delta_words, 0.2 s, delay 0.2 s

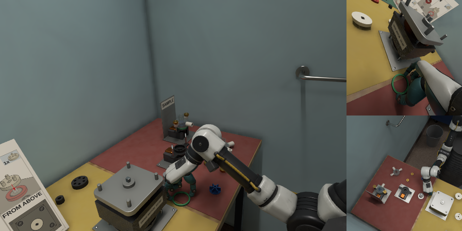R -15 513 520, 2 100 0, -99 2 -13, 37, tips 13 10 123, 15 80 122, 6 45 63, -10 42 56, -22 42 51. Base. Camera 526, -3 40 92, 100 7 0

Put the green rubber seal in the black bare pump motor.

R right 4 near 3 tipleft 1 close 4t501503500i500498500m500500500r500501499l501500500 B500500500
